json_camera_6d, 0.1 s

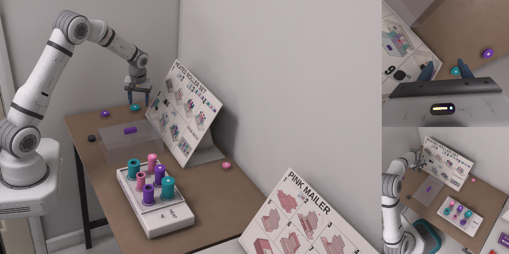R -227 -108 1900, -6 76 65, -99 -11 4, 61. Base. Camera 1085, 5 -83 -56
{"arm": {"position": [-0.227, -0.108, 1.900], "rotation": [-0.105, 0.639, -0.762, -0.993, -0.111, 0.044], "gripper": 0.061}, "base": [0.000, 0.000, 0.000]}

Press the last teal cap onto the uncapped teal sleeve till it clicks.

{"arm": {"position": [-0.242, -0.123, 1.950], "rotation": [-0.010, 0.659, -0.752, -0.998, -0.051, -0.031], "gripper": 0.061}, "base": [0.000, 0.000, 0.000]}
